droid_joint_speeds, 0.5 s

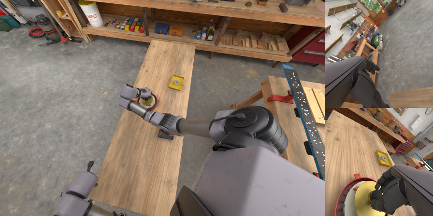R joints 32 -4 57 -39 -103 108, 539 -336 96, 0 0 -100, -34 -94 0, 25, tips 15 27 125, 22 67 125, 5 67 125, -11 40 66, -27 38 60. L joints 4 4 121 147 99 -150, 452 295 159, -10 21 -97, -69 -72 -9, 96, tips 15 12 123, 26 -105 124, 5 -106 125, -16 -106 122, -40 -102 103. Torso joints 621. Base. Camera 194 -50 831, 23 -34 -91, -83 -55 0

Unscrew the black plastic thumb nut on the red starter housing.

[-0.59, 0.11, 0.95, 0.36, 0.89, -1.96, 0.94, 0.003, 0.030, -0.011, -0.001, -0.012, -0.004, 0.000, -0.013, -0.005, 0.000, 0.000, -0.005, 0.000, 0.000, -0.004, 0.00, -0.01, 0.00, -0.01, 0.00, 0.00, 0.00, 0.000, 0.000, 0.000, 0.000, 0.000, 0.000, 0.000, 0.000, 0.000, 0.000, 0.000, 0.000, 0.000, 0.000, 0.000, 0.000, 0.000, 0.000, 0.000]
